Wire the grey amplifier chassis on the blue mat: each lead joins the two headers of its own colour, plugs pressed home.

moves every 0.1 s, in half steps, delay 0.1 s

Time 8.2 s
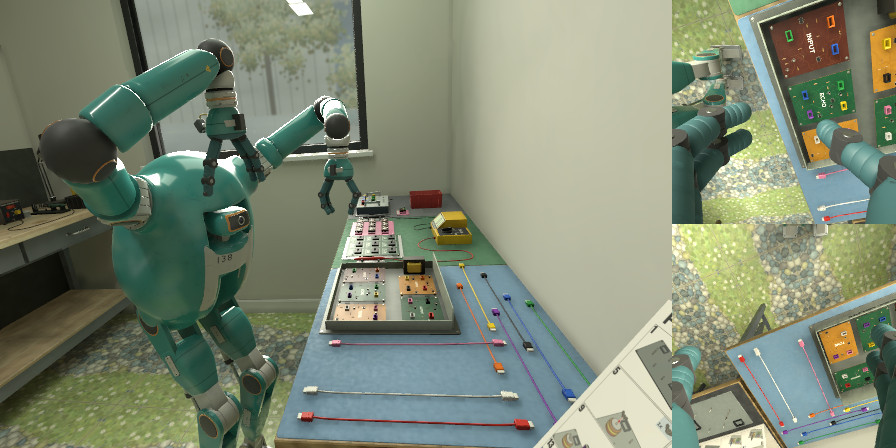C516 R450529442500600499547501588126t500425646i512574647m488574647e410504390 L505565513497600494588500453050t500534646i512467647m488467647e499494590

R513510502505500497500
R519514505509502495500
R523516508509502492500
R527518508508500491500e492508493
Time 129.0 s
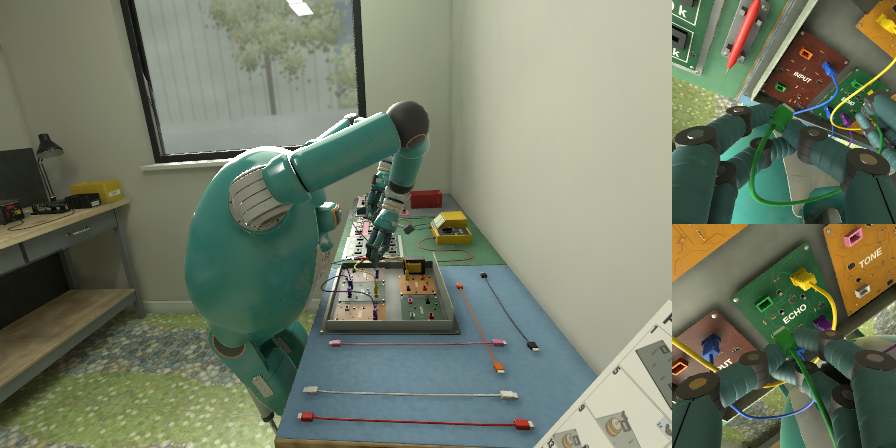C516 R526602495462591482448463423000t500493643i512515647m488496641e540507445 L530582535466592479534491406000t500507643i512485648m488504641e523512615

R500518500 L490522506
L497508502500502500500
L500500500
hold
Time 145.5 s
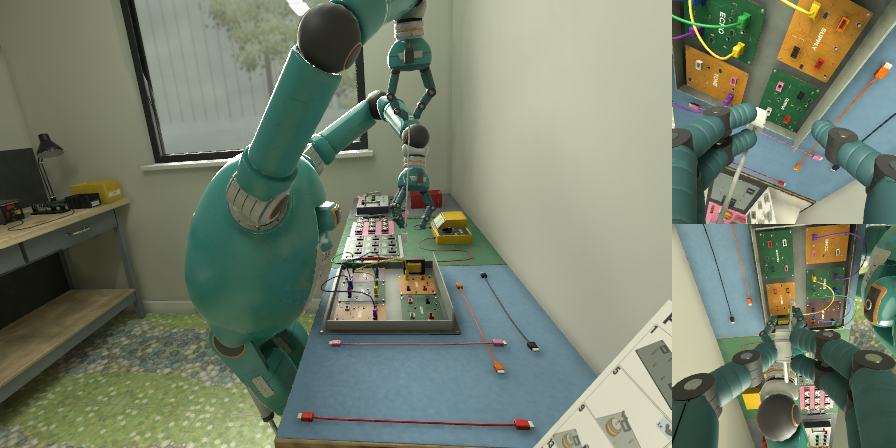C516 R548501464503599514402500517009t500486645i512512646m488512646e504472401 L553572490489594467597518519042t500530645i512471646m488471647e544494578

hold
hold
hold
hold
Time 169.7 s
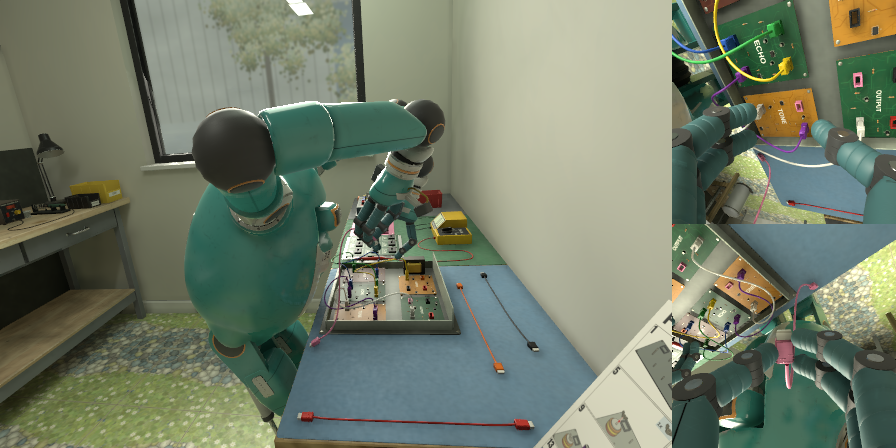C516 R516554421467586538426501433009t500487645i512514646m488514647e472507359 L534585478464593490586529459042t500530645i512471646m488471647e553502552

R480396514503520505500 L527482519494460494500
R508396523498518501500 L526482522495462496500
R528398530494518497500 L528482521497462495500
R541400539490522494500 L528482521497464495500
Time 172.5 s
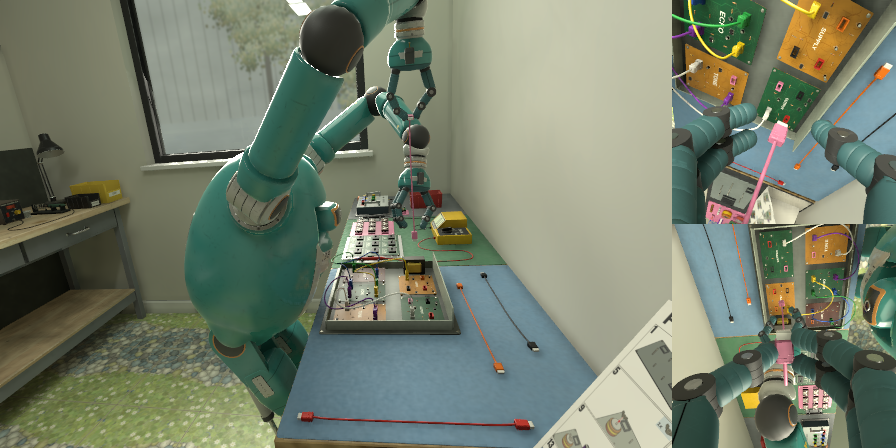C516 R548501463503599515401500516009t500487645i512513646m488513646e505473400 L553573490488594467596519519042t500530645i512471646m488471647e542491577

hold
hold
hold
hold
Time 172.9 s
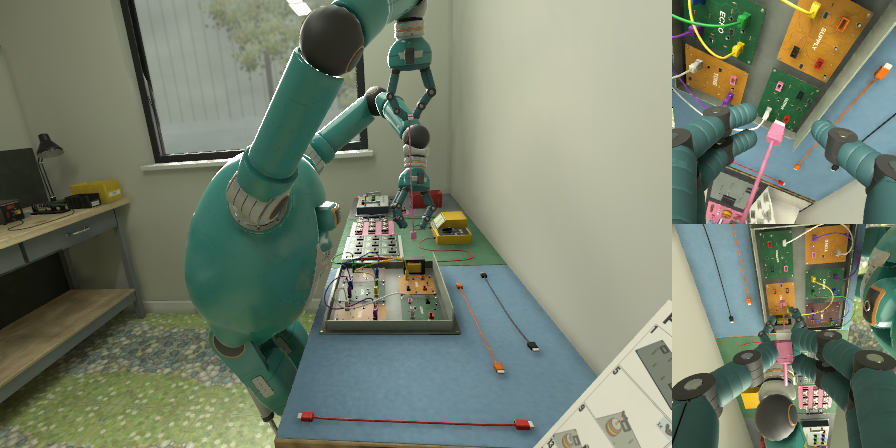C516 R548501463503599515401500516009t500487645i512513646m488513646e505473400 L553573490488594467596519519042t500530645i512471646m488471647e542491577

hold
hold
hold
L490492490497494499500t500495500i500504500m500505500
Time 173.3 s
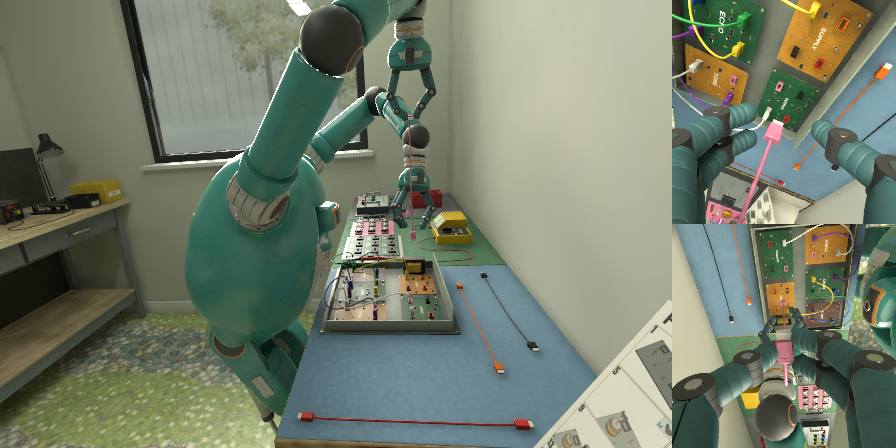C516 R548501463503599515401500516009t500487645i512513646m488513646e505473400 L553573490488594467596519519042t500530645i512471646m488471647e542491577

L482486480495486498500t500491500i500508500
L488490470494484497500t500495500i500506500m500505500
L500500463494488497500t500495500i500504500m500505500
L505514472497494499500t500497500i500504500m500505500
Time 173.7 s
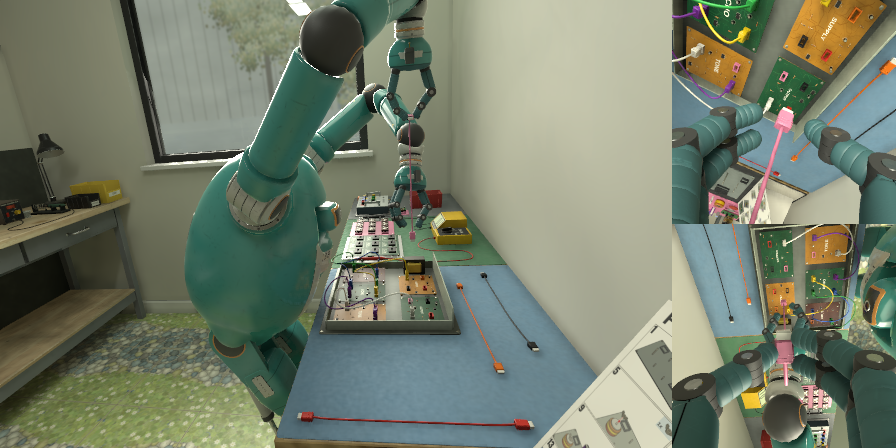C516 R548501463503599515401500516009t500487645i512513646m488513646e505473400 L551570486492593463595518526030t500523645i512477646m488475647e541488575

L507522484t500498500i500501500m500501500
L503520494t500494498i500504499m500504499
L501514497t500499500i500501500m500502500
L500508500t500495499i500504500m500505499
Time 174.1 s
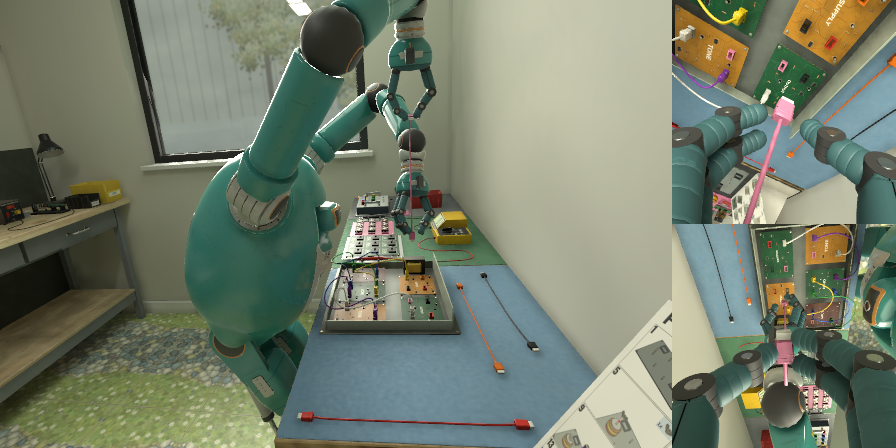C516 R548501463502599514401500516009t500487645i512513646m488513646e505473400 L552574482493592462594518528024t500520645i512480646m488479647e543489571

L500504500t500500501i500500501m500501500
Lt500495499i500503499m500504499
Lt500498501i500503501m500503501
Lt500497501i500504501m500504501
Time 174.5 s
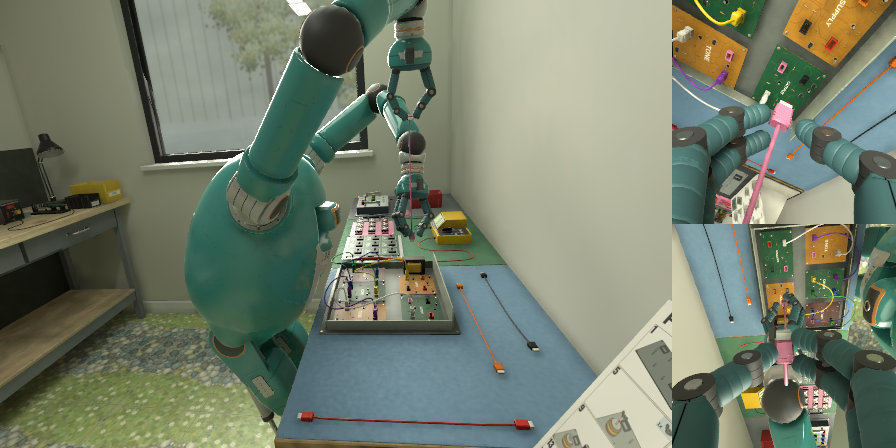C516 R548501463503599515401500516009t500487645i512513646m488513646e505473400 L552575482493592462594518528017t500516645i512482646m488483646e543489570

Lt500497501i500503501m500503501
Lt500496500i500505500m500505500
Lt500495500i500506500m500506500
Lt500499500i500501500m500506500
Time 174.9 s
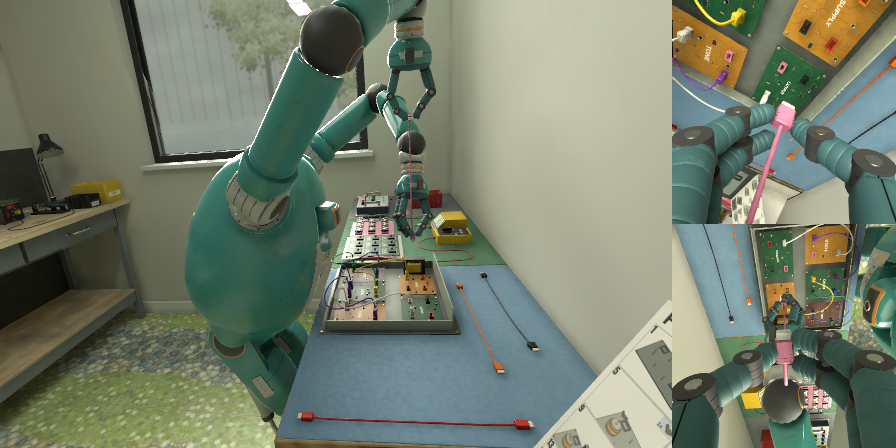C516 R548501463503599515401500516009t500487645i512513646m488513646e505473400 L552575482494592462594518528009t500513646i512486647m488487647e543489570

Li500501499m500506500
Lm500506500
Lt500494498i500507498m500503499
Lt500489496i500510497m500504497
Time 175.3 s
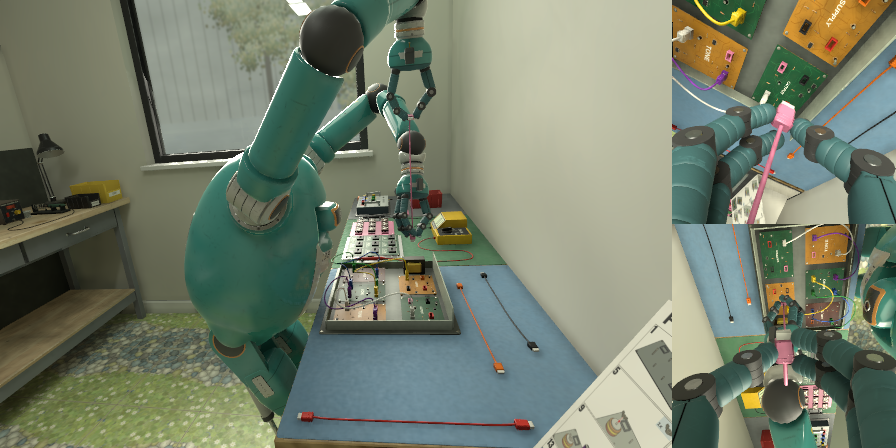C516 R548501463503599515401500516009t500487645i512513646m488513646e505473400 L552575482494592462594518528006t500513646i512486647m488494647e543489570

Lt500486494i500512496m500506496
Li500513496
Li500514495
Li500514495
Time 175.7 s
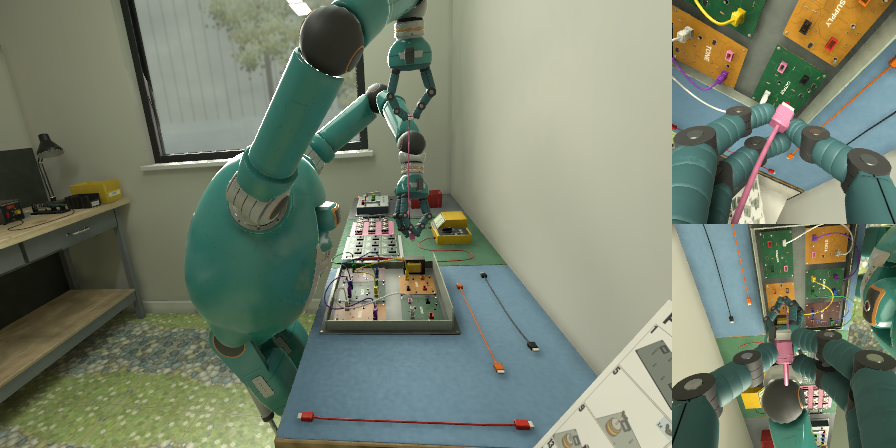C516 R548501463503599515401500516009t500487645i512513646m488513646e505473400 L552575482494592462594518528000t500509645i512485648m488499644e543489570

hold
hold
R499520487506500499500 L501486511
R498540471515500498500 L504472523
R496556456524500498500e470544416 L503462530501500502500
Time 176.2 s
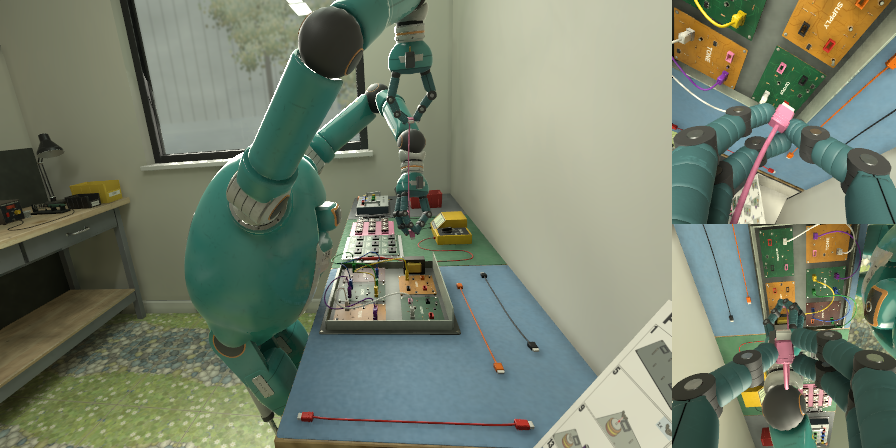C516 R548504462503598518401500516009t500487645i512513646m488513646e504474398 L552573484494592462594518528000t500509645i512485648m488499644e543489572

R497570451532500496500e458558402 L504456535503500505500
R498588453542498492500e447582390 L506446538503500505500
R500602459551498492500e437596393 L507436540503502505500
R500610475556498493500e435596410 L508426539504502507500
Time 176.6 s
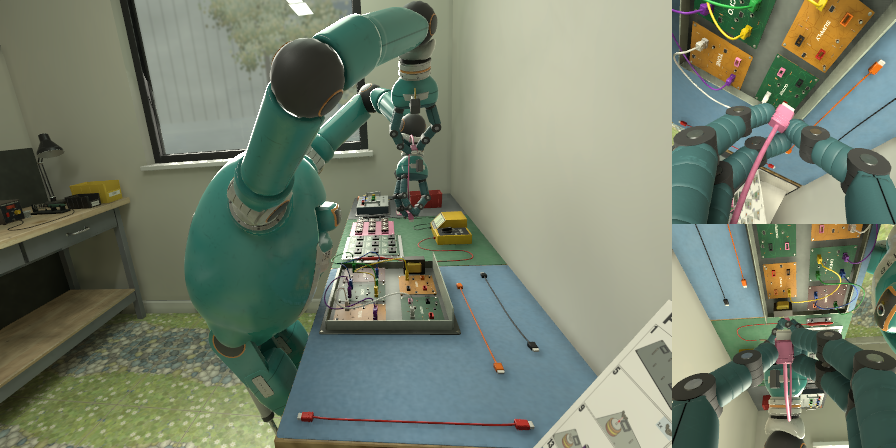C516 R547521452507590544401500515009t500487645i512513646m488513646e496487377 L553563492491592463594520528000t500509645i512485648m488499644e538488581

R502608496558496492500 L508416535504502507500
R506608515560496491500 L507410524505502509500
R510604529560498491500 L505408513505502509500e483478494
R511594540558498492500 L505412502504500507500e487474482
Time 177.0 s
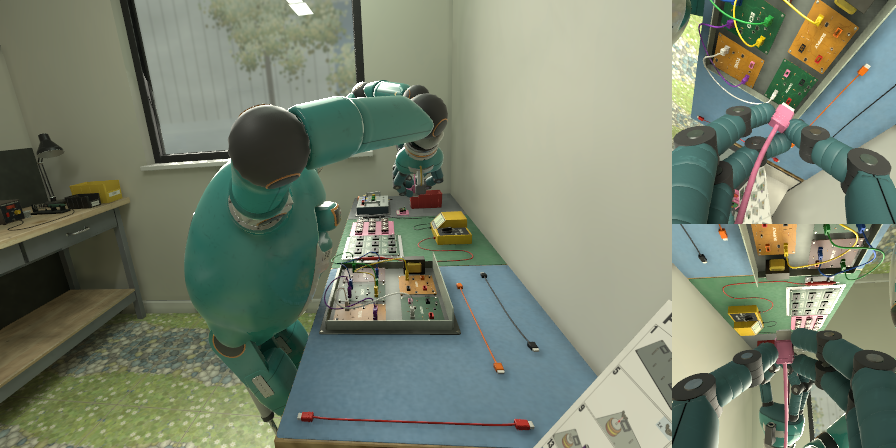C516 R547545454510562578401500513009t500487645i512513646m488513646e484506362 L554544499485593466593525528000t500509645i512485648m488499644e533486587

R512586549553498493500 L502420492504500507500e495478475
R513580555549498493500 L501426486504502507500e498478469
R513580559545498495500e570590506 L504436482503502505500e501482465
R513570559541500495500e566602511 L502440478502500503500e501482465
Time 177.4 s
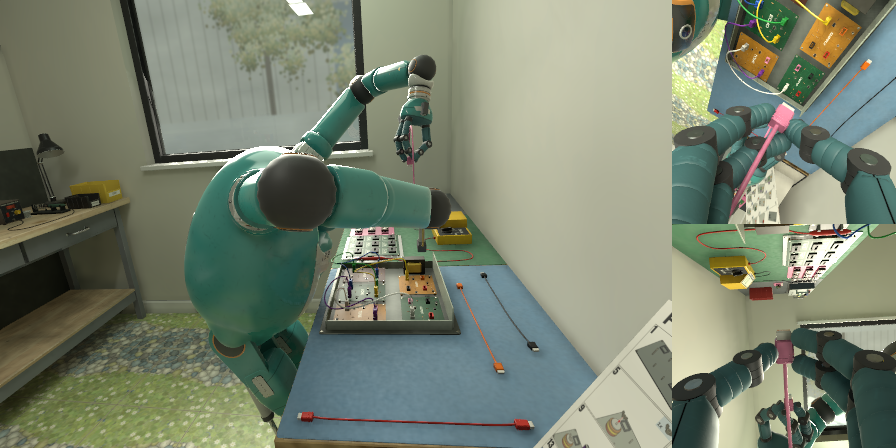C516 R549563465511527596401500511009t500487645i512513646m488513646e491520360 L555526497480593468592529528000t500509645i512485648m488499644e531481582

R511560556536502495500e555608515 L500446479502500503500e501484465
R508548546528502496500e539598517 L500454479e503488469
R505540536519500496500 L499466482501500502500e511500475
R505524525511500499500t500505498i500495498m500495498 L500476488e512504484
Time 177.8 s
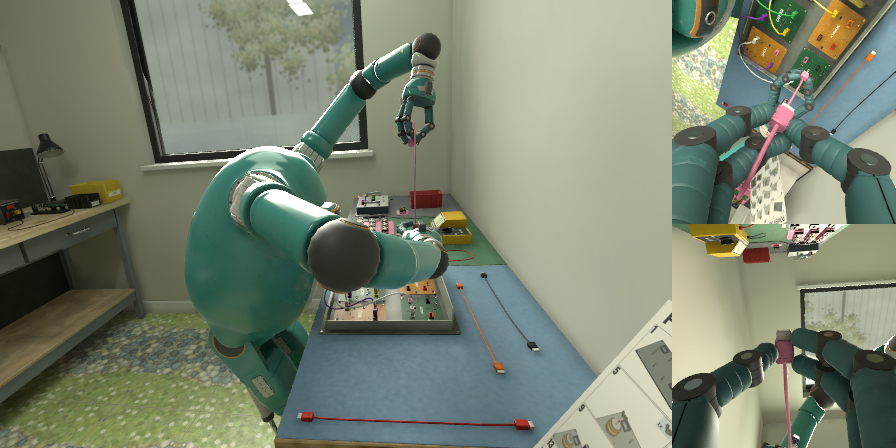C516 R551575477511504599401499511009t500487645i512513646m488513646e503542363 L555515492479593469591530528000t500509645i512485648m488499644e531477574

R503510510504500500500t500499500i500499500m500499500
Rt500499500i500502500m500502500 L500500500
R500500500t500498500i500503500m500503500
Rt500497500i500504500m500504500
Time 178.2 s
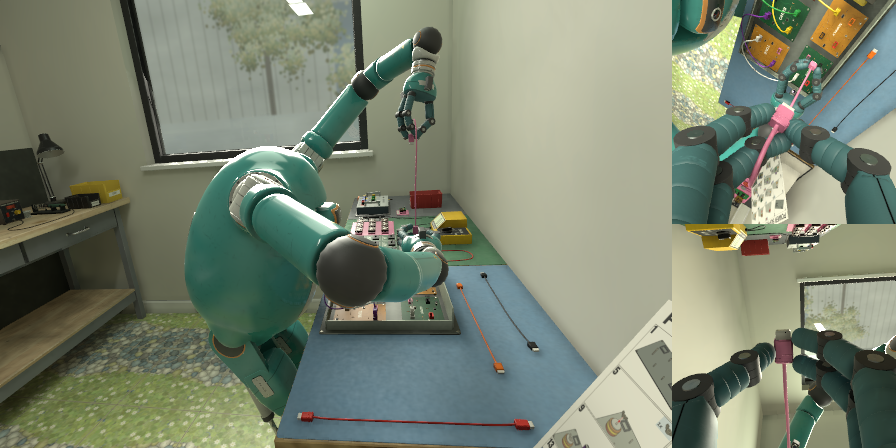C516 R552577479511500599401500511013t500485646i512515647m488514647e505548364 L555513491478593470591531528000t500509645i512485648m488499644e533478572

Rt500492500i500508500m500508500
Rt500489500i500510500m500510500
hold
hold
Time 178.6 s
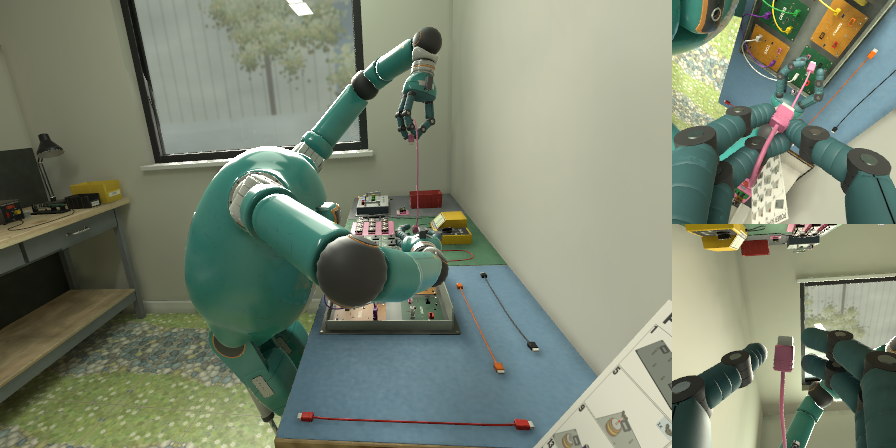C516 R552577479511500599401500511029t500476646i512523647m488523647e505548365 L555513491478593470591531528000t500509645i512485648m488499644e533478572

hold
hold
hold
R499500498
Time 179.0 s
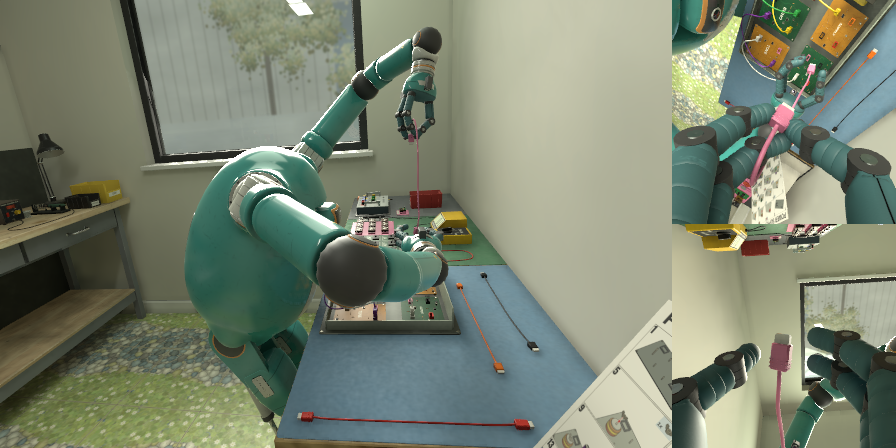C516 R552577479511500599401500511036t500473646i512526647m488526647e505548365 L555513491478593470591531528000t500509645i512485648m488499644e533478572

hold
R500498496496500500500
R500494496489498504500
R501492497479498507500
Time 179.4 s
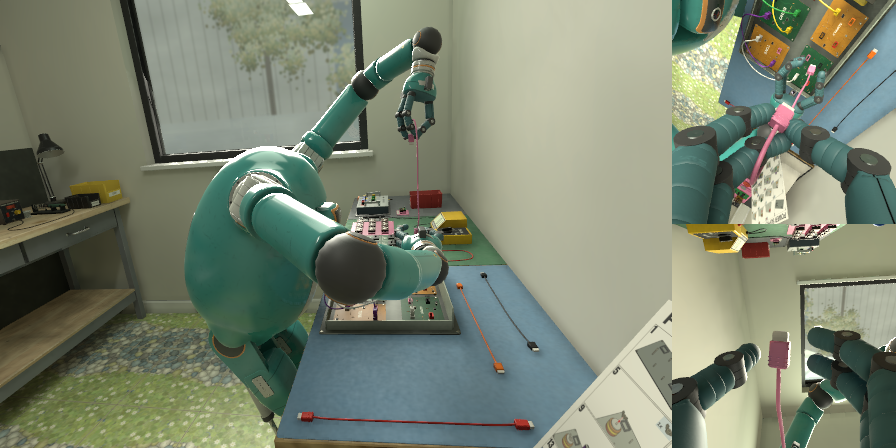C516 R552577478511503599401500511036t500473646i512526647m488526647e505547364 L555513491478593470591531528000t500509645i512485648m488499644e533478572

R502490495472496511500
R501488490466496513500
R501486490458496515500e510400517
R501486490453494518500e513398527
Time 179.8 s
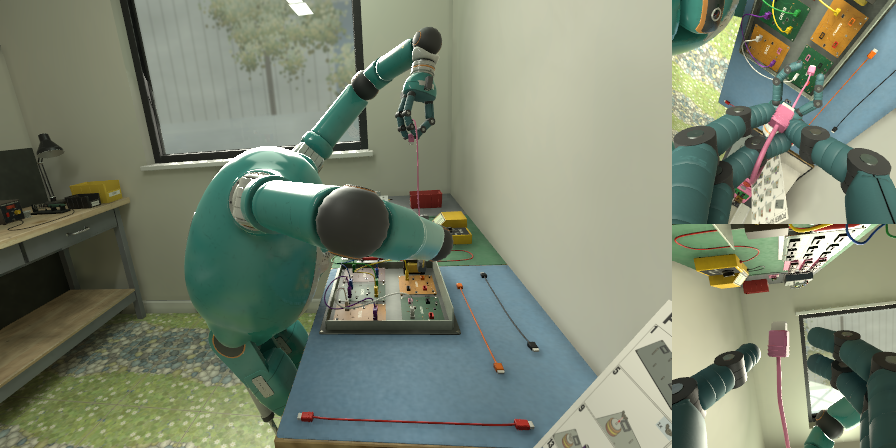C516 R552575476507525596401493509036t500473646i512526647m488526647e507532365 L555513491478593470591531528000t500509645i512485648m488499644e533478572

R503484489447494521500e517396538
R505484488446496522500e518404545
R506484490447496521500e519410554
R504486491453496518500
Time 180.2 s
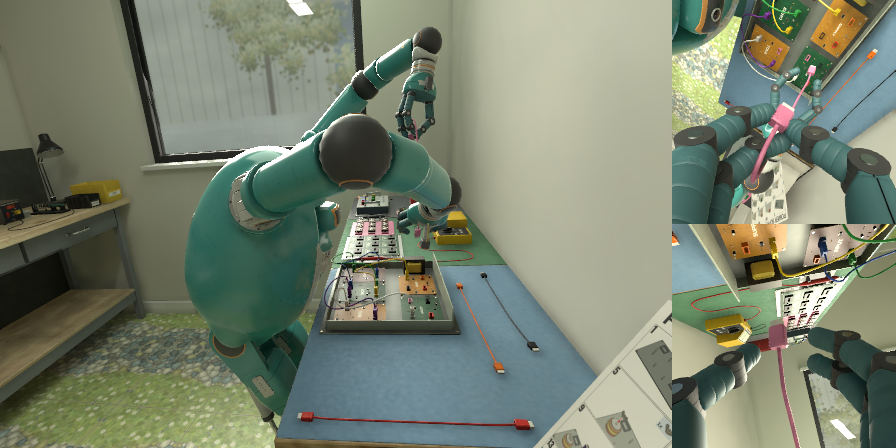C516 R553572473497560580402482510036t500473646i512526647m488526647e509511372 L555513491478593470591531528000t500509645i512485648m488499644e533478572

R502492492459498517500
R505488493467498514500 L500496500
R502490492474498510500
R502494495483498507500
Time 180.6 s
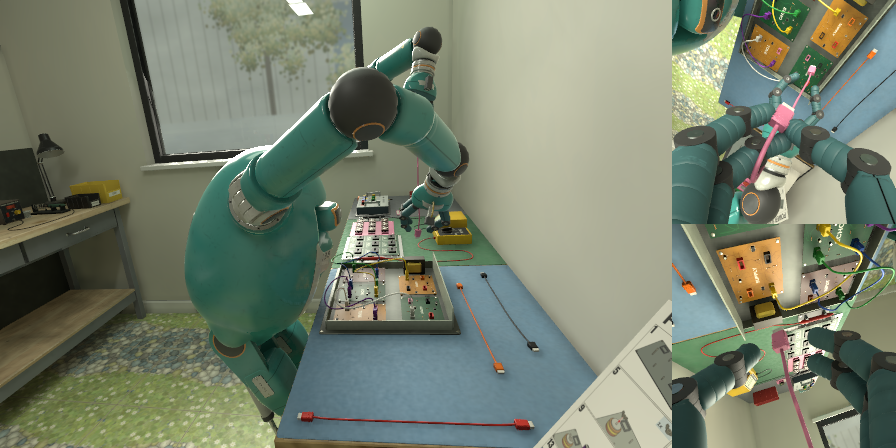C516 R553570470488579560404474514036t500473646i512526647m488526647e514496383 L555513491478593470591531528000t500509645i512485648m488499644e533477572

R501496497
R500500500498500501500
hold
R498500501
